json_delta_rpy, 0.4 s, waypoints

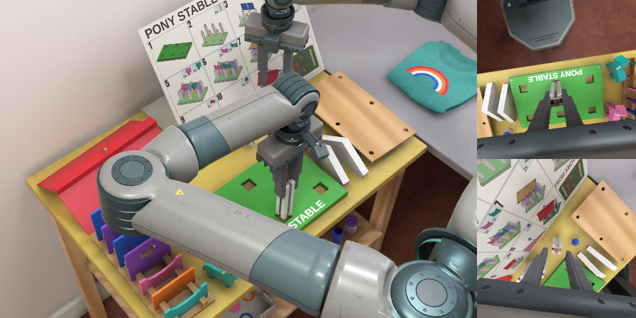R 678 -142 873, 0 0 -100, -90 -43 1, 41. L 468 45 849, 0 0 -100, 7 100 0, 24. Base. Camera -26 666 1908, 45 -44 -78, -70 -71 0

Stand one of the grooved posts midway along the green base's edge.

{"right": {"position": {"x": -0.6, "y": -0.1, "z": 0.6}, "rotation": {"roll": 0.1, "pitch": -0.2, "yaw": 0.0}}, "left": {"position": {"x": -0.2, "y": -0.1, "z": -4.8}, "grip": 0.01}}
